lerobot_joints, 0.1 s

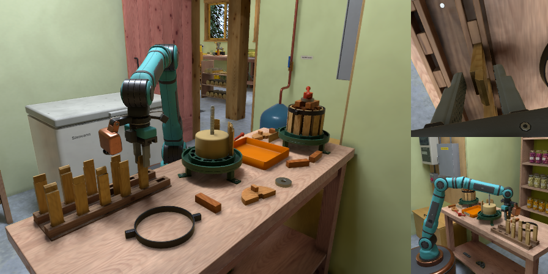R joints -2 15 87 0 77 41, 808 20 123, 0 0 -100, 64 77 0, 34. Base. Camera 1661 273 500, -95 -5 -32, -6 100 0
{"j1.pos": -1.6, "j2.pos": 15.0, "j3.pos": 87.2, "j4.pos": 0.0, "j5.pos": 77.5, "j6.pos": 41.2, "grip.pos": 31, "forward.pos": 0.0, "left.pos": 0.0, "turn_left.pos": 0.0}

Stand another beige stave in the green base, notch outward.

{"j1.pos": -1.6, "j2.pos": 15.1, "j3.pos": 87.2, "j4.pos": 0.0, "j5.pos": 77.5, "j6.pos": 41.2, "grip.pos": 0, "forward.pos": 0.0, "left.pos": 0.0, "turn_left.pos": 0.0}
